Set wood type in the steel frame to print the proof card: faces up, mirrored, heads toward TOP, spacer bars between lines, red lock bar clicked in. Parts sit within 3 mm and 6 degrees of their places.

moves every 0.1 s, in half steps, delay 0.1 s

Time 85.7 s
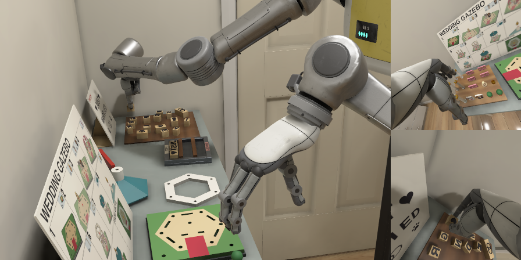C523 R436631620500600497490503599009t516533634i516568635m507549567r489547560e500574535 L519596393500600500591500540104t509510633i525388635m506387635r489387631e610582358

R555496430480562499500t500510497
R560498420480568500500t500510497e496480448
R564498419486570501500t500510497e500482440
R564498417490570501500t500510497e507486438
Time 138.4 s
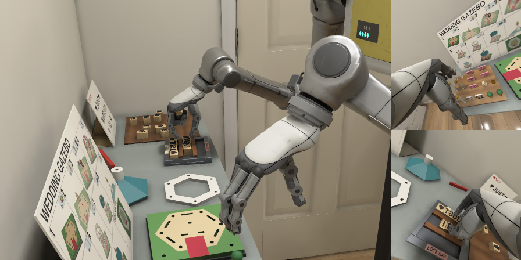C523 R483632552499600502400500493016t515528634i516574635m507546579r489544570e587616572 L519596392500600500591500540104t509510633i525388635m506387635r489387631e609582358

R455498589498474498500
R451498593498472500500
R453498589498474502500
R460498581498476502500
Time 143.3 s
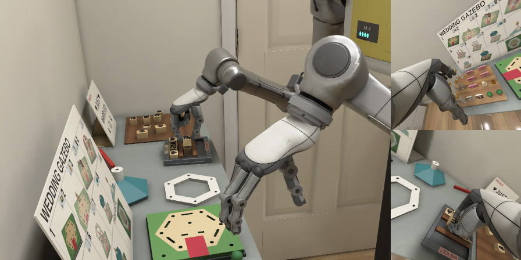C523 R486632542500600500400500495010t516532634i516568635m507549568r489546560e587617569 L519596392500600500591500540104t509510633i525388635m506387635r489387631e609582358

R502508500t501510497
Rt500510497
Rt500510497
Rt500510497
Rt500510497
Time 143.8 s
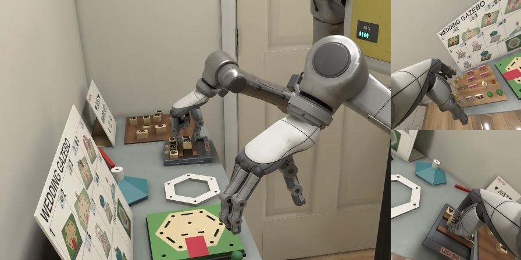C523 R486633542500600500400500495010t516533634i516568635m507549568r489546560e588617568 L519596392500600500591500540104t509510633i525388635m506387635r489387631e609582358

Rt500510498
Rt500510498
R502498502500502500500t500510497
Rt500510497
R500500502t500510497
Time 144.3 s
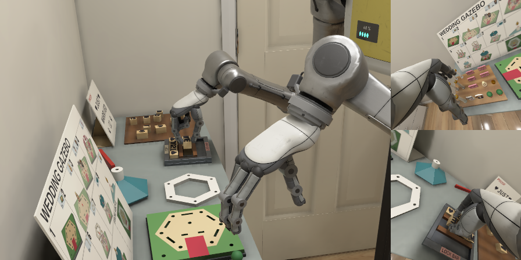C523 R486633542500600500400500496010t516533634i516568635m507549568r489546560e588617568 L519596392500600500591500540104t509510633i525388635m506387635r489387631e609582358

Rt500510497
Rt500510497
Rt500510497
R502504500t500510498
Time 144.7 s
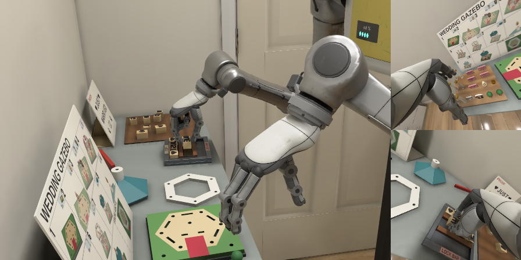C523 R486634542500600500400500496010t516533634i516568635m507549568r489546560e588617568 L519596392500600500591500540104t509510633i525388635m506387635r489387631e609582358

R504514502t500510498
R504520502t500510497
R502522504t500510497
R502518504t500510497
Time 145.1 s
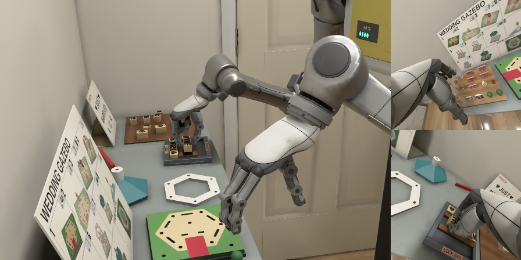C523 R486637543500600500400500496010t516533634i516568635m507549568r489546560e589617568 L519596392500600500591500540104t509510633i525388635m506387635r489387631e609582358

R502512504t500510497
R502508504t500505499i501495499
Rt500500501i500499500
Rt500499500i500501500
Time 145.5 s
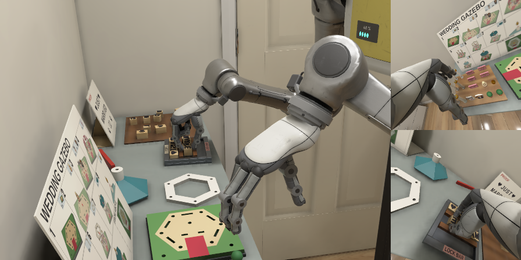C523 R486640544500600500400500496010t516532634i517568636m507549568r489546560e591617568 L519596392500600500591500540104t509510633i525388635m506387635r489387631e609582358

hold
Rt500500499i500501499
Rt500499500i500501500
Rt500497500i500503500
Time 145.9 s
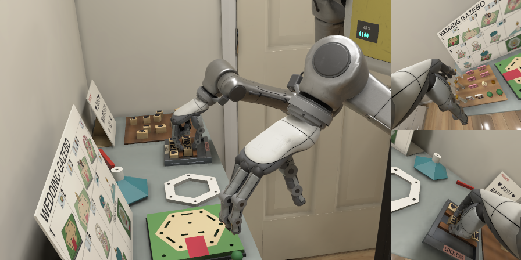C523 R486640544500600500400500496012t515531634i516570635m507549568r489546560e591617568 L519596392500600500591500540104t509510633i525388635m506387635r489387631e609582358

hold
Ri500503500m500501503r500498504
Rm500500506r500497507
Rr500498508
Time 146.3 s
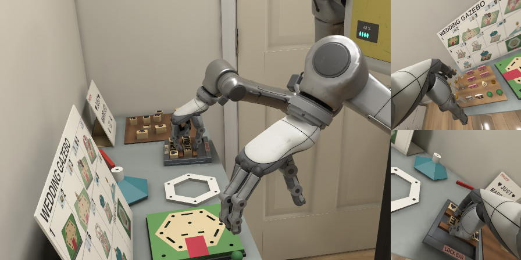C523 R486640544500600500400500496017t515528634i517573635m507549570r489545563e591617568 L519596392500600500591500540104t509510633i525388635m506387635r489387631e609582358

Rm500498507r500500506
Rm500498504
Rm500499504
hold
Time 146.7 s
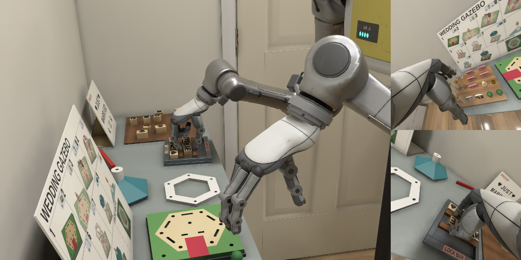C523 R486640544500600500400500496016t515528634i517574635m507547577r489544570e591617568 L519596392500600500591500540104t509510633i525388635m506387635r489387631e609582358

R500490500
R500474500
R497464510500502500500m500500501
R492464527500504500500r500500501
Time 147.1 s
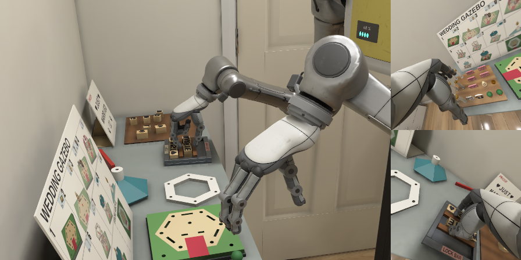C523 R486636544500600500400500496016t515528634i517574635m507547579r489544570e590617568 L519596392500600500591500540104t509510633i525388635m506387635r489387631e609582358

R480472557500506500500m500500501
R467486590500510500500
R459496613500514500500
R455498623500516500500
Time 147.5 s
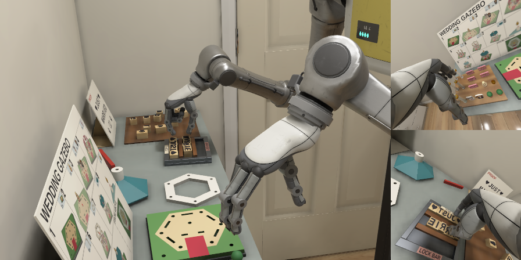C523 R481632558500600500400500502016t515528634i517574635m507547579r489544571e585615574 L519596392500600500591500540104t509510633i525388635m506387635r489387631e609582358

R455498625500516500500
R455498625502516502500
R455498625502516502500
R455498625502518502500
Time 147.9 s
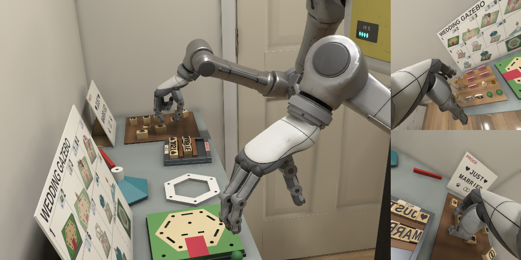C523 R471632585501600500401501514016t515528634i517574635m507547580r489544571e579611585 L519596393500600500591500540104t509510633i525388635m506387635r489387631e609582358

R457498623502516502500
R459498615502514500500
R465500594502514500500
R477508566502510502500
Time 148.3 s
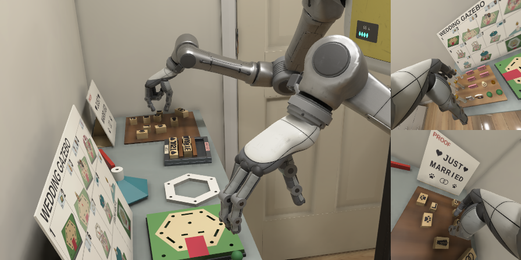C523 R461632611501600499403501525016t515528634i517574635m507547580r489544571e570605593 L519595393500600500591500540104t509510633i525388635m506387635r489387631e609582358

R487514539502506502500
R497514516
R502514502
R504510498
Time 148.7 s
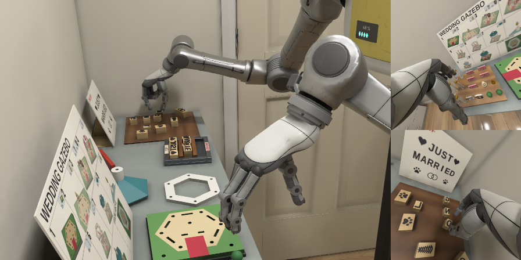C523 R458635618501600499404501529016t515528634i517574635m507547580r489544571e566602595 L519595393500600500591500540104t509510633i525388635m506387635r489387631e609582358

R502504500
R502500500
hold
hold
hold
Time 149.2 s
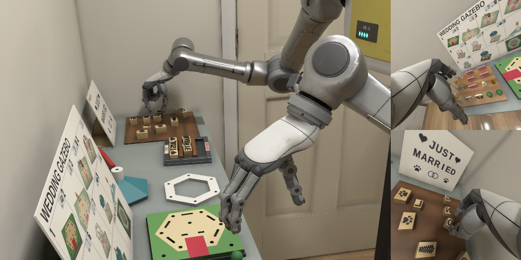C523 R458636618500600500404501529016t515528634i517574635m507547580r489544571e567603595 L519595393500600500591500540104t509510633i525388635m506387635r489387631e609582358

hold
R502496498
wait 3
R504506500500498500500
R504514500500496500500
R504520500
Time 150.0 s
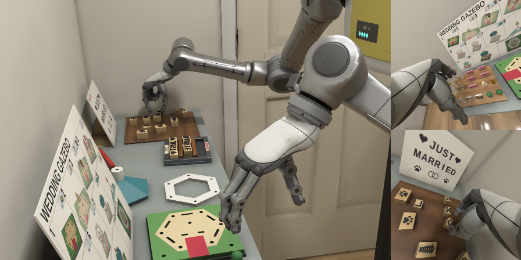C523 R458637618501600500404501528016t515528634i517574635m507547580r489544571e567603595 L519596393500600500591500540104t509510633i525388635m506387635r489387631e609582358

R502520498i500498500
R502514498t501504501i500495500
hold
R502500500t501504500i500495500
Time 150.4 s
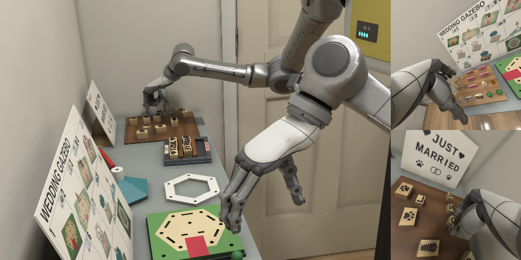C523 R459641618501600500404501527015t515529634i517572636m507547580r489544571e567604594 L519596393500600500591500540104t509510633i525388635m506387635r489387631e609582358

Rt501505500i500495500
Rt500502499i500498499
Rt500506498i500495498r500500499
Rt501510497i501491497m500500497r500500497
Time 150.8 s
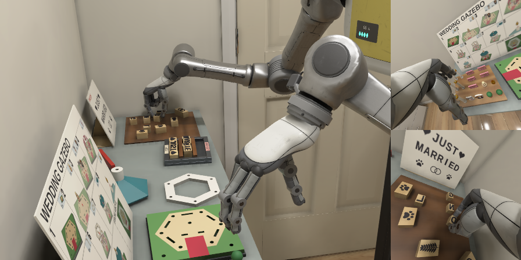C523 R459642618501600500404501527010t515532635i517569636m507547580r489544571e567604594 L519595393500600500591500540104t509510633i525388635m506387635r489387631e609582358

Rt501512497i502489497
R502492498t501511497m500500496r500500497
R502468498t501511497m500500497r500500497
R504442496t500511497m500500497r500500497
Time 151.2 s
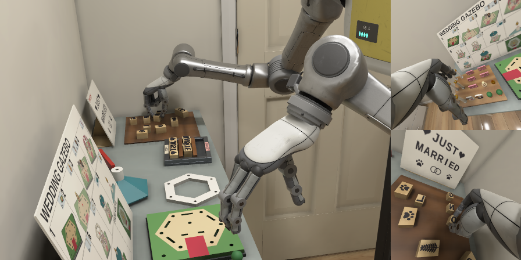C523 R458641618501600500404501527008t516533634i517568635m507547576r489544568e567604594 L519596393500600500591500540104t509510633i525388635m506387635r489387631e609582358

R509440483500498500500t500511497m500500497r500500497
R515454463500496500500t500511497m500500497r500501497
R525474434500492500500t501511497m500500497r500501497
R535490410500490500500t501511497m500500497r500501497
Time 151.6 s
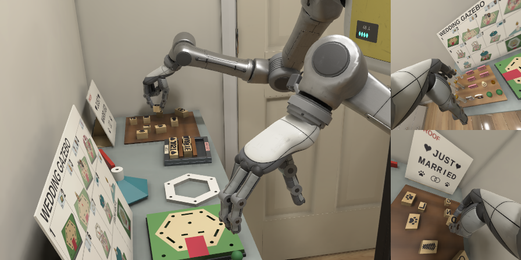C523 R460631614500600500403500526008t516533634i517568635m507547572r489544564e568603596 L519595393500600500591500540104t509510633i525388635m506387635r489387631e609582358

R540498395500490500500t501510497m500500497r500501498
R543500387500488500500t501510497m500501498
R543498385500486500500t500510497i501489497m500501498r500501499
R543498385498486498500t501510498m500501499
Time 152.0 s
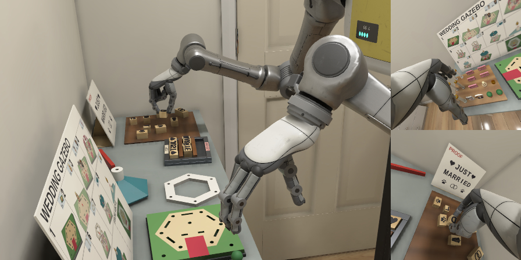C523 R466630596500600501402499519008t516533634i517568635m507547569r489546561e575608589 L519596393500600500591500540104t509510633i525388635m506387635r489387631e609582358

R543500385498488498500t500510498
R543502385500488500500t500511497
R543500385500488500500t501511497
R543500387498488498500t501511497
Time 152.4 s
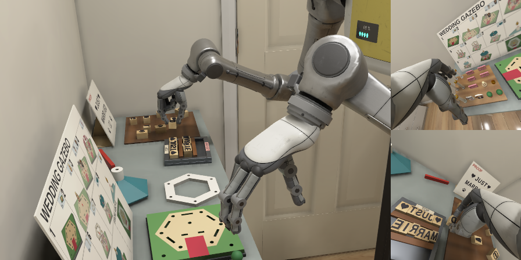C523 R476629568499600502400499509009t516533634i517568635m507548568r489546560e581613580 L519596393500600500591500540104t509510633i525388635m506387635r489387631e609582358

R540500393498488498500t500511497
R535500404498488500500t500511497
R527506428498490500500t500511497
R520512451t500511497
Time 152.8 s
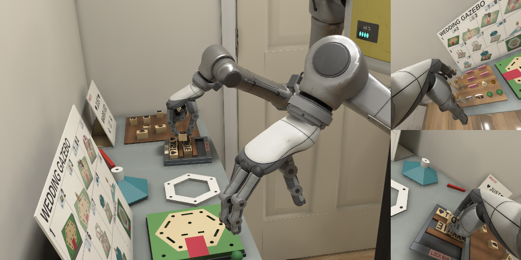C523 R484630545499600501400499501009t516533634i517568635m507548568r489546560e585617569 L519596392500600500591500540104t509510633i525388635m506387635r489387631e609582358

R510514475t500511497
R505514492500498498500t500511497
R502510500t500511497
R502506502t500511497
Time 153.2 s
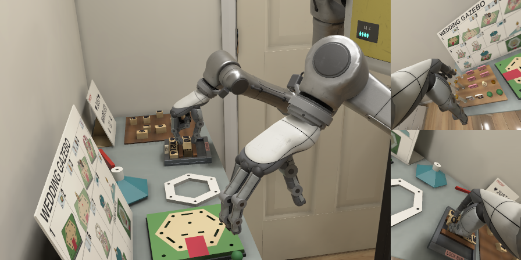C523 R487632538500600501400500498009t516533634i517568635m507548568r489546560e587618566 L519596392500600500591500540104t509510633i525388635m506387635r489387631e609582358

Rt500511497
Rt500511497
Rt500511497
Rt500511497
Rt500511497
Rt500511497
Rt500511497
Rt500511497
R500500502t500511497
Rt500511497
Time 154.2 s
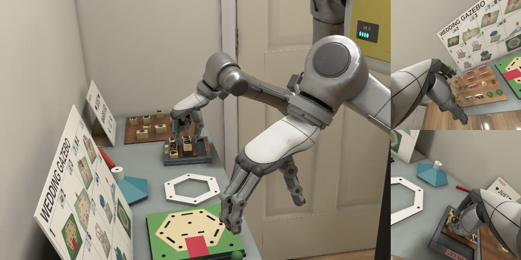C523 R487633539500600501400500498009t516533634i517568635m507548568r489546560e587618566 L519596392500600500591500540104t509510633i525388635m506387635r489387631e609582358

Rt500511497
Rt500511497
Rt500510497
Rt500510497
R502500502t500511497
R502504502t500511497
R502508502t500511497
R504512500t500511497
